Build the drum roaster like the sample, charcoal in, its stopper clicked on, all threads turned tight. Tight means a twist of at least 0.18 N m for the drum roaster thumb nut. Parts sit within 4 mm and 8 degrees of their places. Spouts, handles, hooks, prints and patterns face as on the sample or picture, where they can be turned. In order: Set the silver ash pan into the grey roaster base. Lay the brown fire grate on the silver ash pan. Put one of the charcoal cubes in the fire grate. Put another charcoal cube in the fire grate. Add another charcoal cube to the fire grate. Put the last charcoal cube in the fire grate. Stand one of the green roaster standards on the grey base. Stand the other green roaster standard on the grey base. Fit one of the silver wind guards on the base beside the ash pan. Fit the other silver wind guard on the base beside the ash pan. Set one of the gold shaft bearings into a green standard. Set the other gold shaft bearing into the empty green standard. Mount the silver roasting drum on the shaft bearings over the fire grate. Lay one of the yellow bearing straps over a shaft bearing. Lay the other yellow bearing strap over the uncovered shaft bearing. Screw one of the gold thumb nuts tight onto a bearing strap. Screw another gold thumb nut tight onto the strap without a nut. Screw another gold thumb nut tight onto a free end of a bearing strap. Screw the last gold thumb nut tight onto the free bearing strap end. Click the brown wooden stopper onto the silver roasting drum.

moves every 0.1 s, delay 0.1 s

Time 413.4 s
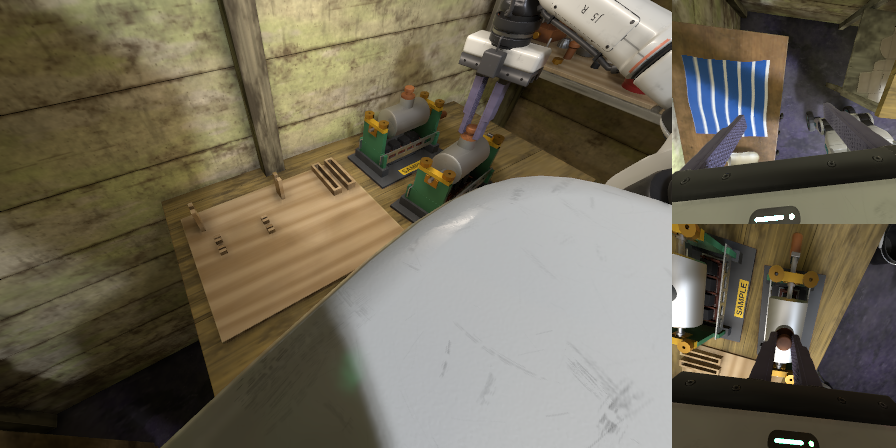C550 R574588386501600501566501425023e607542322 L360566231500600500570500572128e398500166 E454550

R501499498502499502500
R501498498502500502500
R501498498502500502500
R500499499502500502500
hold
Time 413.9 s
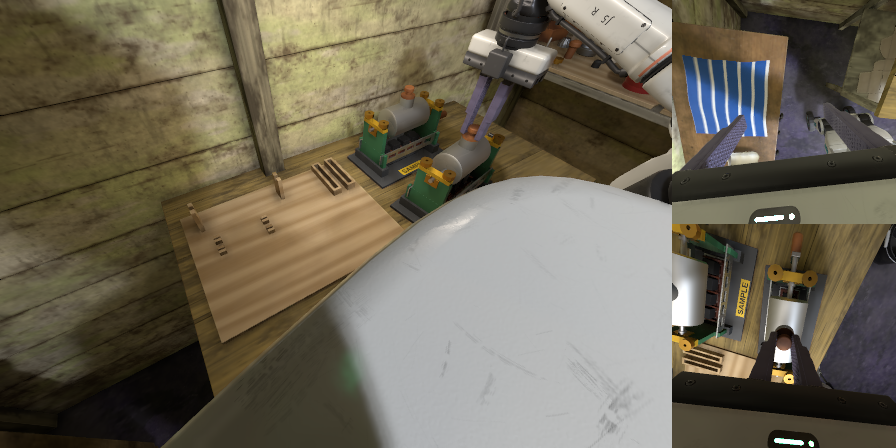C550 R574588385498600504566504425023e608543319 L360565231500600500570500572128e398500166 E454550

R500500500
R500501500
hold
hold
hold
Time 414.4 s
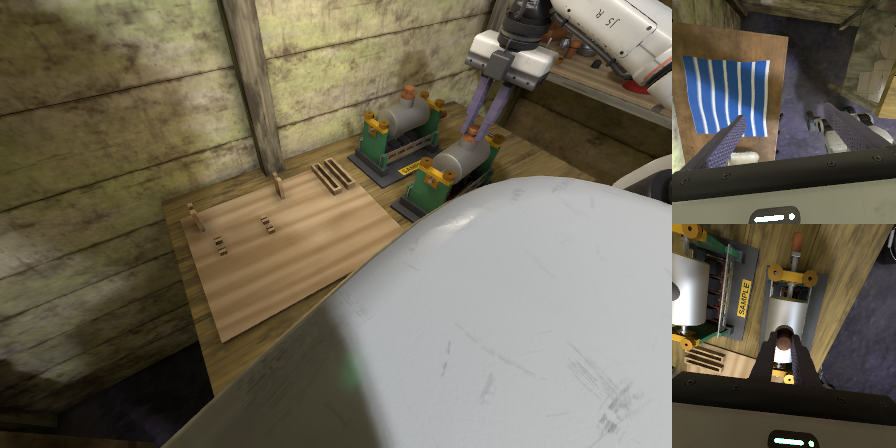C550 R574588385497600505566506425023e609543318 L360566231500600500570500572128e398500166 E454550

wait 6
R500501500499500500500
hold
R499501500499500499500
R499500501498500499500
R499500501
R499500501499500499500
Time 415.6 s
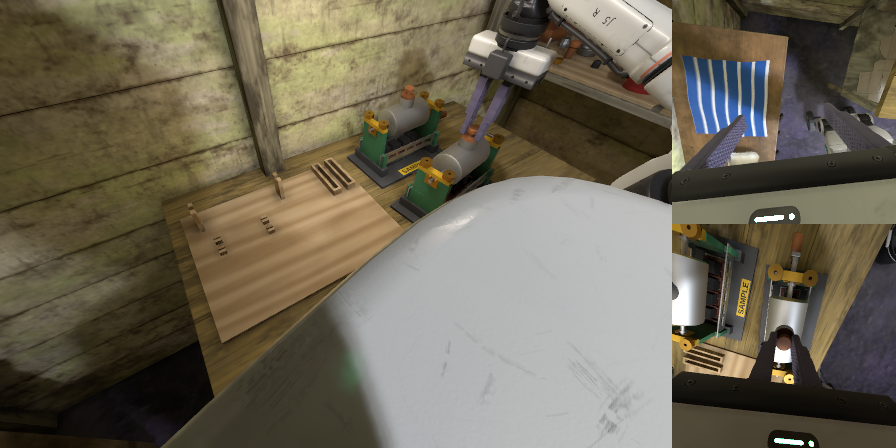C550 R574588385498600503566504425023e608543319 L360566231500600500570500572128e398500166 E454550

R499500501
R499500501
R499500501500500500500
hold
hold
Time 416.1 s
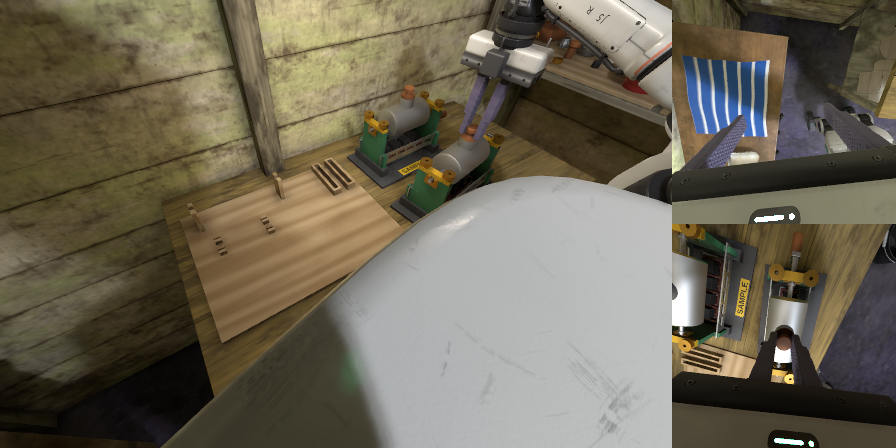C550 R574588386499600502566502425023e607542320 L360566231500600500570500572128e398500166 E454550

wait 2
R500500500
R501500500502500501500
R501500499
R501499499502500501500
R500499499502500501500
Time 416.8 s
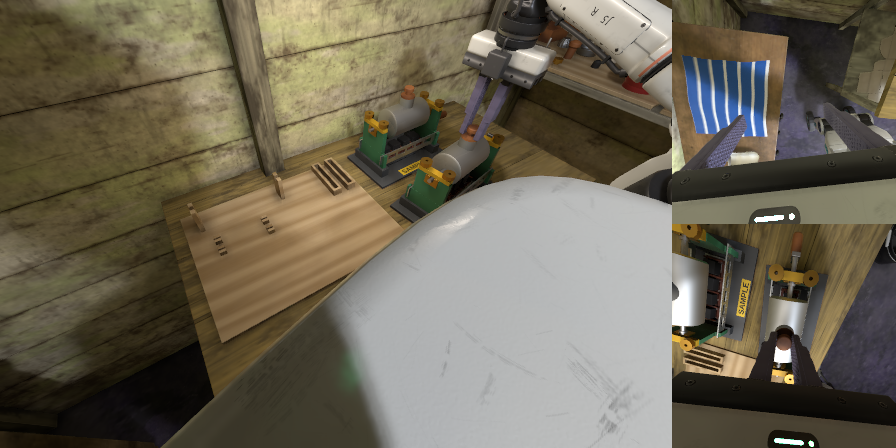C550 R574588386498600504566504425023e608543319 L360566231500600500570500572128e398500166 E454550

hold
R500499500
hold
hold
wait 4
R499499501499500499500
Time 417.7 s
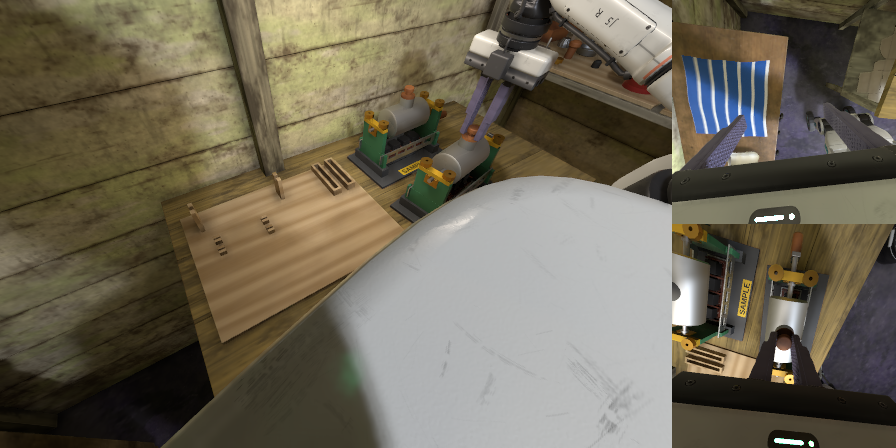C550 R574588385497600505566506425023e609543318 L360566231500600500570500572128e398500166 E454550

hold
R499499501499500498500
R499499501499500499500
hold
hold
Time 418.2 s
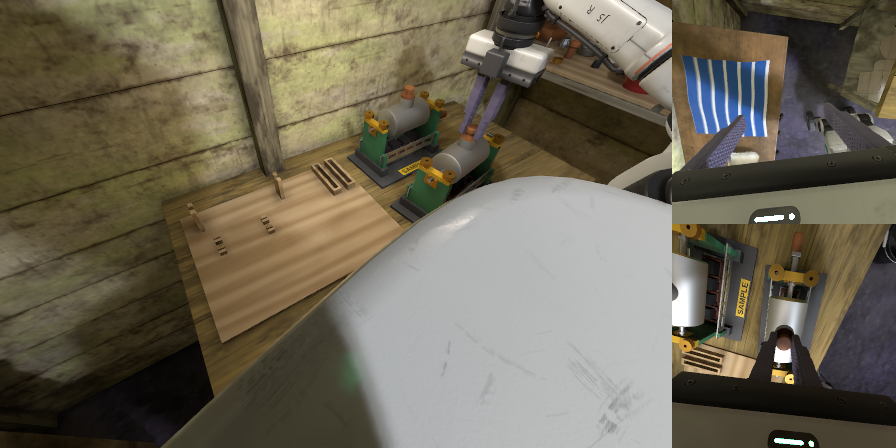C550 R574588386499600502566502425023e608542320 L360566231500600500570500572128e398500166 E454550

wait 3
R500499500500500500510
R500499500500500500505
hold
hold
R500500500
R500498500
